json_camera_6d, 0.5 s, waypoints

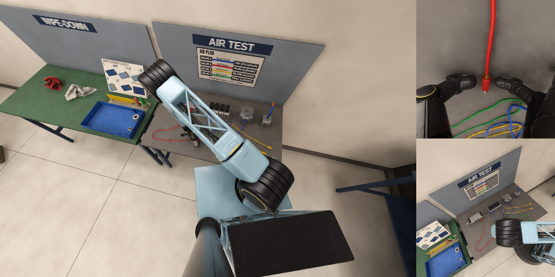R -81 14 1212, 21 40 89, -5 -91 42, 30, tips 0 -28 158, 30 125 157, 0 26 160, -30 124 157. Camera 1093, 0 -45 -89
{"arm": {"position": [-0.081, 0.014, 1.212], "rotation": [-0.977, 0.128, 0.170, -0.046, -0.906, 0.420], "gripper": 0.030, "thumb": [0.000, -0.028, 0.158], "index": [0.030, 0.125, 0.157], "middle": [0.000, 0.026, 0.160], "ring": [-0.030, 0.124, 0.157]}}

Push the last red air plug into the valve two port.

{"arm": {"position": [-0.081, 0.014, 1.212], "rotation": [-0.979, 0.120, 0.167, -0.040, -0.908, 0.417], "gripper": 0.016, "thumb": [0.000, -0.022, 0.158], "index": [0.030, 0.125, 0.157], "middle": [0.000, 0.017, 0.160], "ring": [-0.030, 0.125, 0.157]}}
